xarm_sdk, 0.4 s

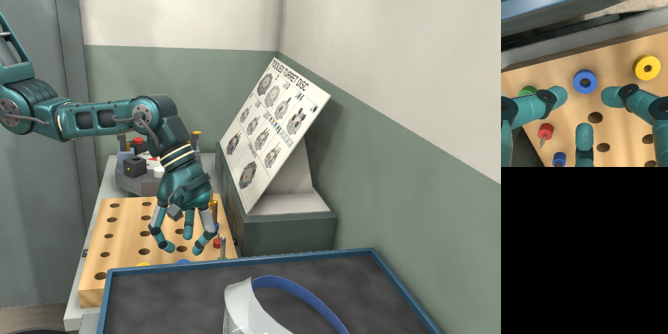R 544 -160 947, -1 1 -100, -85 53 2, 38, tips 0 -28 153, 23 14 152, -23 13 152. Base. Camera 636 -767 1387, 3 91 -42, 100 0 6
arm.set_servo_cartesian([544.3, -160.2, 947.3, 179.1, 0.2, -122.2])
arm.set_gripper_position(217)
arm.move_thumb(0.0, -27.7, 152.9)
arm.move_index(23.4, 13.5, 151.9)
arm.move_middle(-23.3, 13.4, 152.1)
base.move(0.0, 0.0, 0.0)

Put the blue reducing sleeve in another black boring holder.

arm.set_servo_cartesian([542.5, -169.2, 906.1, 180.2, 0.0, -122.3])
arm.move_index(23.0, 13.0, 151.7)
arm.move_middle(-23.3, 13.7, 152.0)
base.move(0.2, 0.0, 0.0)
